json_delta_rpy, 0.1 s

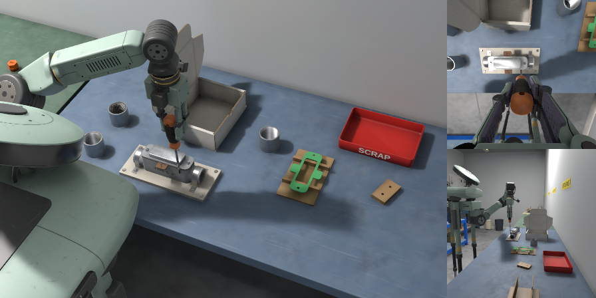R 550 -46 218, 0 0 -100, -1 -100 0, 31. Base. Camera -346 -634 1249, 61 31 -72, 41 -91 -5

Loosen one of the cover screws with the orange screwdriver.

{"arm": {"position": {"x": 0.5, "y": -5.1, "z": 10.0}, "grip": 0.00}}
